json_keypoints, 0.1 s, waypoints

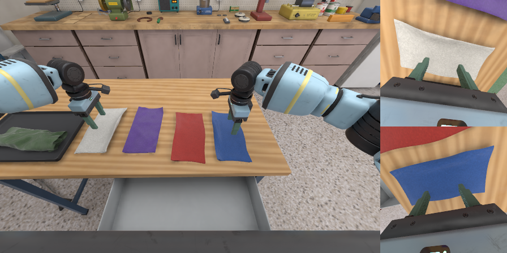R 565 -170 920, -1 -1 -100, 100 -1 -1, 70. L 595 381 918, 0 0 -100, -100 1 0, 69. Base. Head 0 49. Camera 170 0 1355, 66 0 -75, 0 -100 0
{"right": {"points": [565.5, -168.1, 1040.3, 519.7, -169.3, 920.6, 609.9, -170.2, 920.1]}, "left": {"points": [595.2, 381.2, 1038.4, 550.8, 381.4, 918.4, 639.8, 380.8, 918.4]}, "base": [0.0, 0.0, 0.000], "head": [-0.001, 0.849]}

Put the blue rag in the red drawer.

{"right": {"points": [564.4, -169.2, 1038.3, 519.7, -169.4, 918.2, 609.9, -170.2, 918.5]}, "left": {"points": [596.0, 381.0, 1038.4, 550.8, 381.3, 918.7, 639.8, 380.9, 918.2]}, "base": [0.2, -0.2, 0.000]}
